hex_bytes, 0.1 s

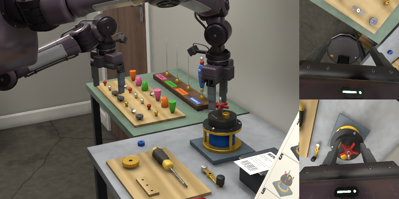R 179 543 1356, 0 100 0, 58 0 82, 55. L -159 561 1577, 0 100 0, 75 0 -67, 110. Base. Camera 693, -1 36 93, 100 4 0

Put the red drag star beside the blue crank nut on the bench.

7FC7F9805800800800626800800800800800800000800800800
